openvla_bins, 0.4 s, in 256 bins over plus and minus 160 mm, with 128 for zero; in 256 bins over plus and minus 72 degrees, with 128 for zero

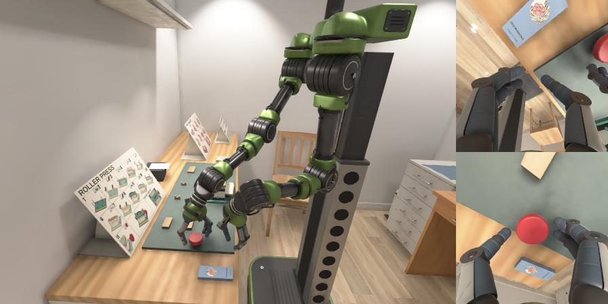R -124 323 843, -3 93 37, 82 -19 55, 69, tips 0 -44 146, 12 43 147, -12 43 147. L 18 314 779, -3 93 37, -73 -28 62, 29, tips 0 23 146, 12 -22 147, -12 -22 147. Base. Camera 1510, 3 -93 -37

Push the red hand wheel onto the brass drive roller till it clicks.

127 129 128 128 128 128 84 128 141 128 128 116 128 128 115 128 128 128 128 128 128 128 58 128 128 128 128 128 128 128 128 128 128 128 128
